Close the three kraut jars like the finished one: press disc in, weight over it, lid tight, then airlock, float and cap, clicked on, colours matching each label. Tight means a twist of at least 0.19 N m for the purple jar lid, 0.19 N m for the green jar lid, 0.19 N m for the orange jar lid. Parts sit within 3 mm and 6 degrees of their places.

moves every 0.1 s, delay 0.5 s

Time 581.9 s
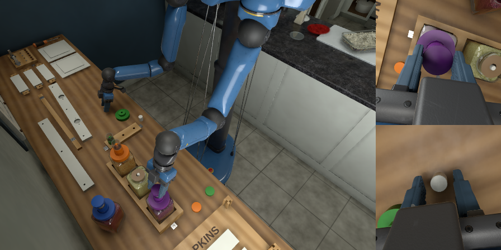C552 R383761480470594484453500588041e474707520 L476707331478594473422500563043e531690403

L499516497
L499519497
L499521497
hold
hold
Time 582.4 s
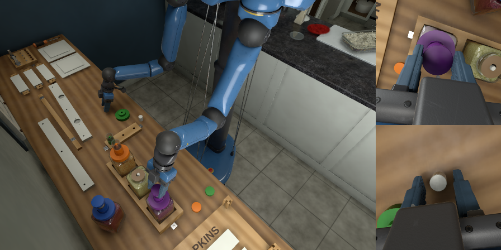C552 R383761480470594484453500588041e474707520 L476707331478594473423500563043e531690403

L500515498
L500509499
L500503500
L501498501
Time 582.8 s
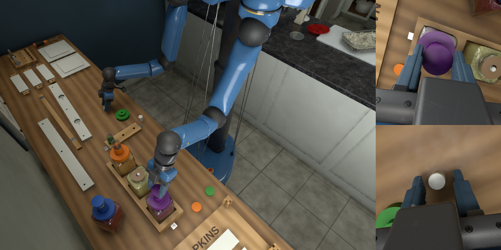C552 R383761481470594484453500588041e474707520 L476707330477593471422500563043e531690403

L501497501
hold
hold
L500498500
